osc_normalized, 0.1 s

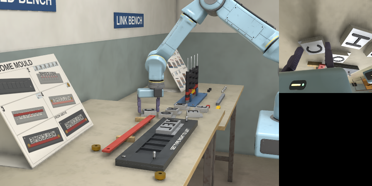R 591 -58 22, 0 0 -100, -88 -47 0, 64. Camera 148 1358 383, 34 -92 -19, -94 -34 0

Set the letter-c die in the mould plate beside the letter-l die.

[-0.001, -0.001, 0.004, 0.000, 0.000, 0.000, -0.15]
